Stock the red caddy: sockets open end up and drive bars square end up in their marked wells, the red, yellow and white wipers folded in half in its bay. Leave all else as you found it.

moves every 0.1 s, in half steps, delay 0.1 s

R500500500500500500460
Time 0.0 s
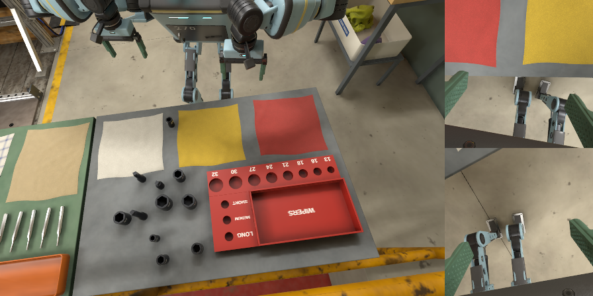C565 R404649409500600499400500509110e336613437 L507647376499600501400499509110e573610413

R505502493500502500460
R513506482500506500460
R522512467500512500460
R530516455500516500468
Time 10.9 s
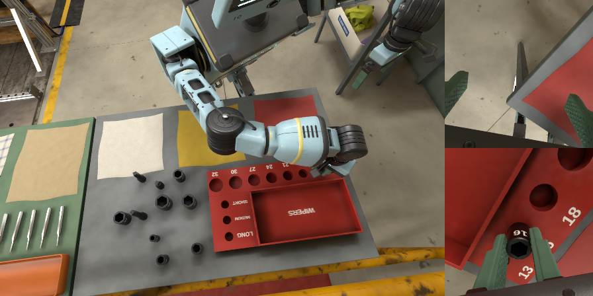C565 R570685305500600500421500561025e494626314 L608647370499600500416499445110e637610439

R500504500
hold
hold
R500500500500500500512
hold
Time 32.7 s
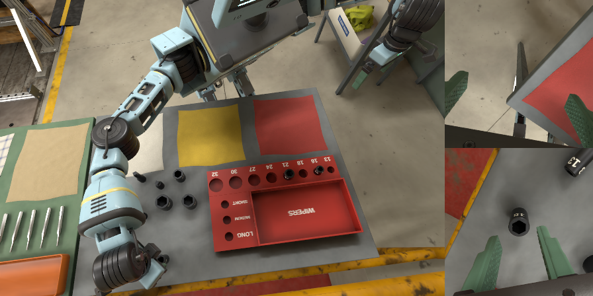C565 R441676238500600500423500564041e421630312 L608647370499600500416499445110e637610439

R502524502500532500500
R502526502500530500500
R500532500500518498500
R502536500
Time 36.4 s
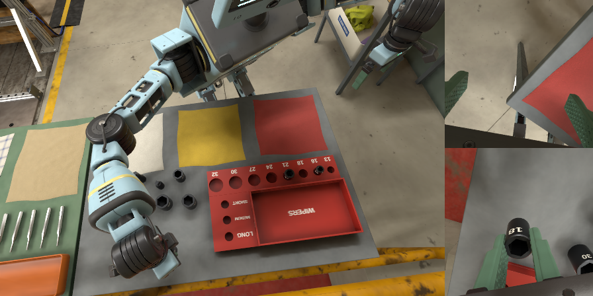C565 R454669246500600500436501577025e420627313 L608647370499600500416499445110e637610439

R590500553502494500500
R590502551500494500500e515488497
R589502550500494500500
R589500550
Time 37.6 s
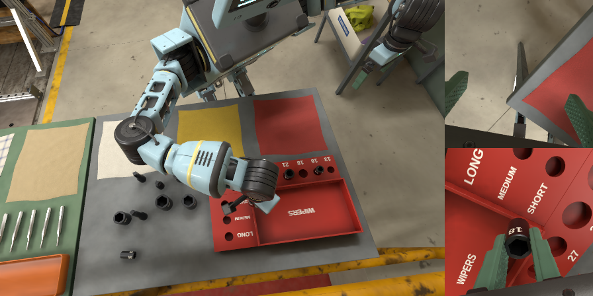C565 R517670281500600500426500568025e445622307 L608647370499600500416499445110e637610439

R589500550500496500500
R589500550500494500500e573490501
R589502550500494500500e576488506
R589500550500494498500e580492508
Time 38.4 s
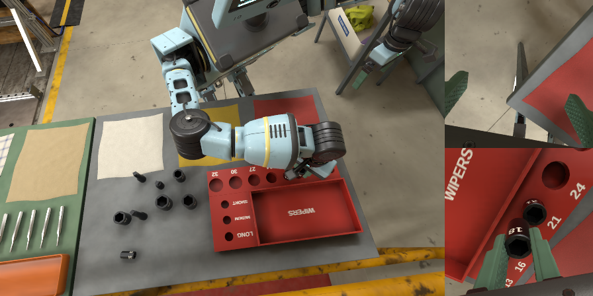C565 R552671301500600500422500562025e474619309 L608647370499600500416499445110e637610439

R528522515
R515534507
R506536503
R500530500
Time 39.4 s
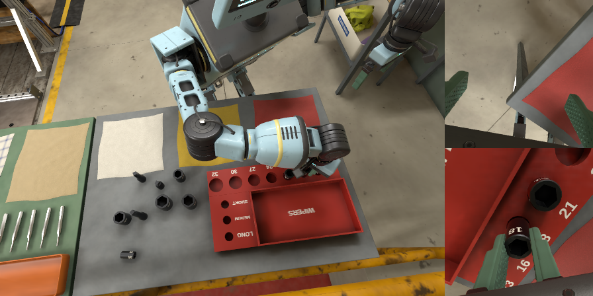C565 R557680304500600500421500561025e481624309 L608647370499600500416499445110e637610439

R502508500
R500508500
R500510500
R500510500
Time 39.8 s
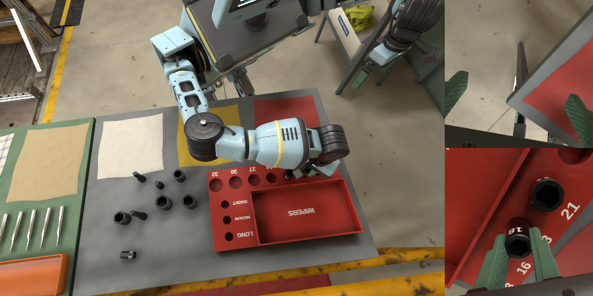C565 R558682304500600500421500561025e481625309 L608647370499600500416499445110e637610439

R500510500
R500512500
R500512500
R500510500
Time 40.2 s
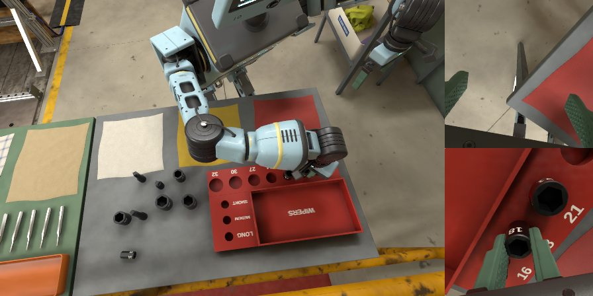C565 R558685304500600500421500561025e481626309 L608647370499600500416499445110e637610439

R500506500
hold
hold
R500502500500500500513
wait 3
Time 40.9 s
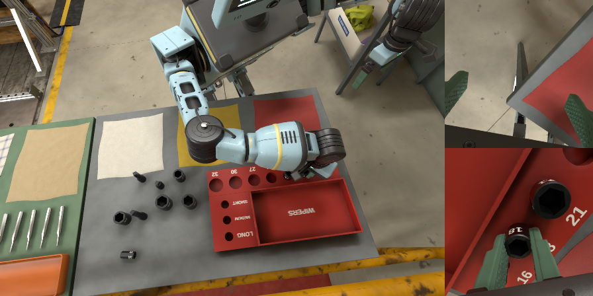C565 R558686303500600500421500561025e481627309 L608647370499600500416499445110e637610439

hold
hold
hold
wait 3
R500482500
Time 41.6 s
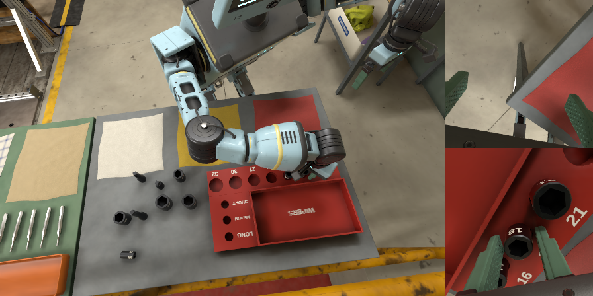C565 R558686303500600500421500561038e481627309 L608647370499600500416499445110e637610439

R500462500
R500450502
R496446501
R484448499e485468503
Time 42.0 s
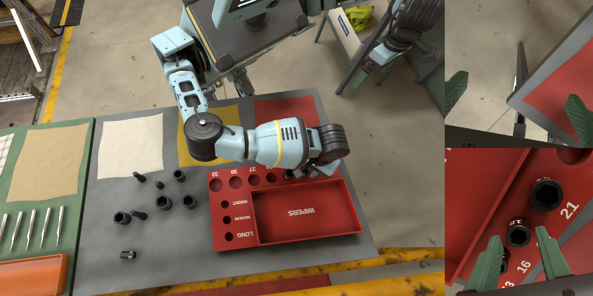C565 R558679304500600500421500561038e481624310 L608647370499600500416499445110e637610439

R468456498
R447474499500502500500
R431490500502506500500
R417500499502508500500
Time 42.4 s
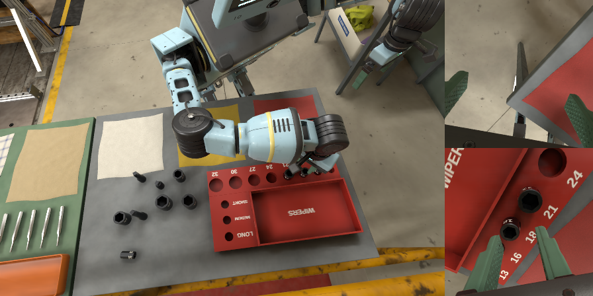C565 R551670304500600499421501562038e474618309 L608647370499600500416499445110e637610439

R407502500500506500500
R402502501500506502500
R402502501502508502500e408502502
R401504498502508500500e405506507
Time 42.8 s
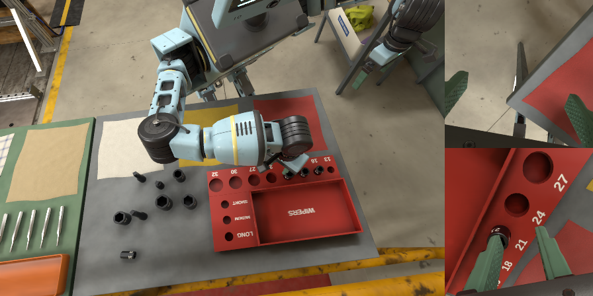C565 R528670304500600500425500567038e449619307 L608647370499600500416499445110e637610439

R401504498500506500500e402510513
R401504498500506502500e407514518
R403502499502506502500e406518524
R403502499502508500500e409520530
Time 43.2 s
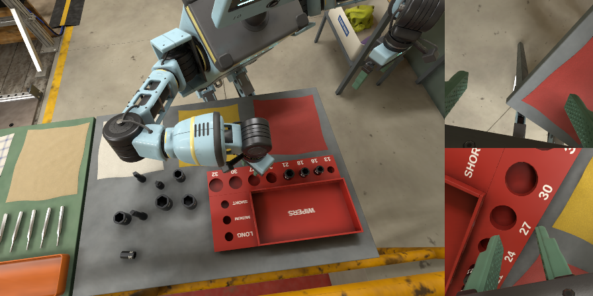C565 R509671304500600500428501570038e432621309 L608647370499600500416499445110e637610439

R401502498500508500500
R400502500500506502500
R402502501500506502500
R403502499500506500500
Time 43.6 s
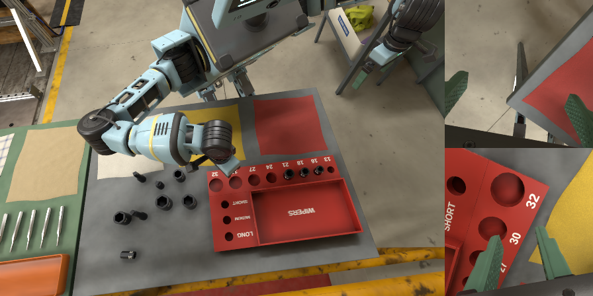C565 R487672304500600500432500574038e412627317 L608647370499600500416499445110e637610439

R403502499500506500500
R405504499502506502500
R407504498502506502500
R417504499500506500500
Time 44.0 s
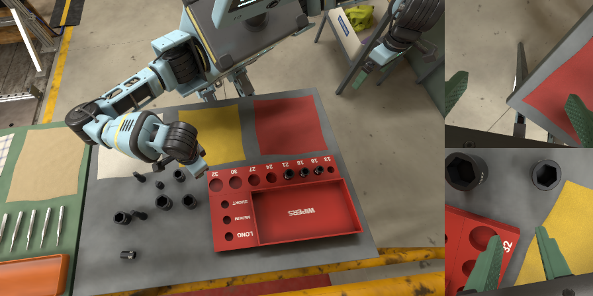C565 R465672304500600500436500577038e395635330 L608647370499600500416499445110e637610439

R433506500500506500500
R458512499500504502500
R478518498
R492512501
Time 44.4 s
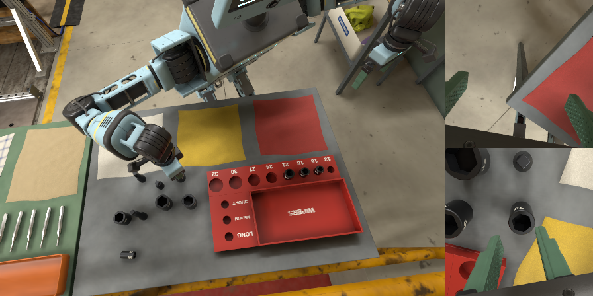C565 R450674304500600500439500579038e386641340 L608647370499600500416499445110e637610439

hold
R500500500
hold
R500502500500500500514
R502514500
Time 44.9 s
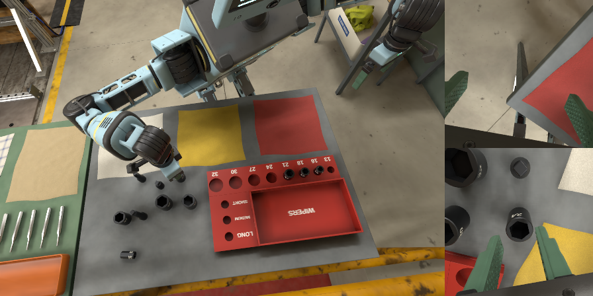C565 R449676304500600500439500579038e386642341 L608647370499600500416499445110e637610439

R504526503500498500500
R504530503
R504532501
R502534500
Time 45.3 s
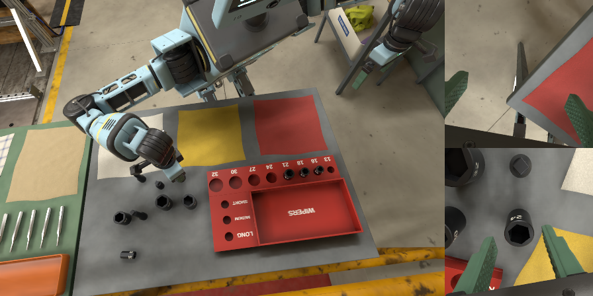C565 R449680304500600500439500579052e385643342 L608647370499600500416499445110e637610439

R500532500
R500528500
R500524500
R500514500
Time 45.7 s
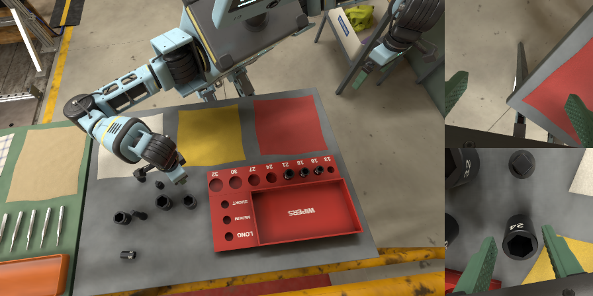C565 R450687304500600500438500579052e385643343 L608647370499600500416499445110e637610439

hold
hold
R500500500500500500497
hold
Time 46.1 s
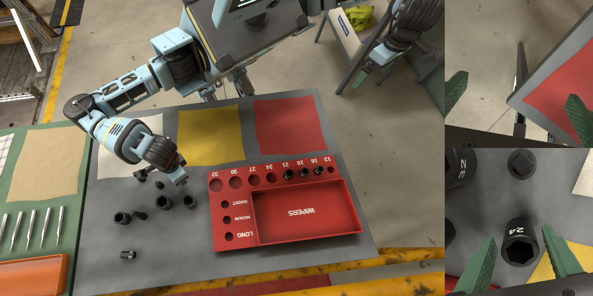C565 R450689304500600500438500579052e385643343 L608647370499600500416499445110e637610439

R500500500500500500497
R500500500500500500497
R500500500500500500497
R500500500500500500497
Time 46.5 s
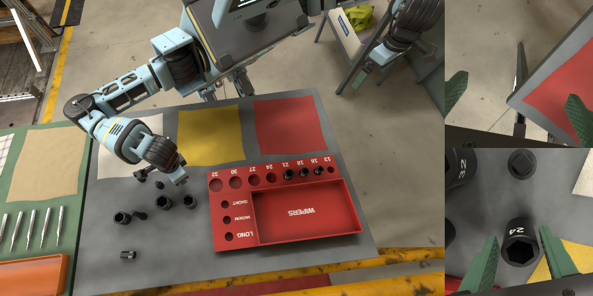C565 R450689304500600500438500579044e385643343 L608647370499600500416499445110e637610439

R500500500500500500497
R500500500500500500497
R500500500500500500497
R500500500500500500497
